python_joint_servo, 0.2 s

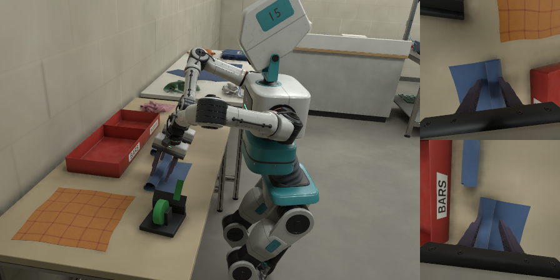R joints 112 11 -119 106 87 -66 16, 455 -36 41, 30 -7 -95, -93 19 -30, 50. L joints 112 28 -122 111 83 -57 -18, 484 101 41, 30 -6 -95, 93 -20 31, 50. Torso joints 293. Base. Camera 386 1333 770, -7 -91 -42, -100 5 5
right.servo_j([1.957, 0.195, -2.076, 1.857, 1.518, -1.144, 0.278])
right.gripper.move(0.050)
left.servo_j([1.957, 0.495, -2.128, 1.934, 1.454, -0.999, -0.321])
left.gripper.move(0.050)
torso.move(0.293)
base.move(0.000, 0.000, 0.000)

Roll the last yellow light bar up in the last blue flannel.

right.servo_j([1.921, 0.233, -2.028, 1.787, 1.659, -1.166, 0.128])
right.gripper.move(0.053)
left.servo_j([1.939, 0.470, -2.093, 1.838, 1.641, -1.078, -0.470])
left.gripper.move(0.053)
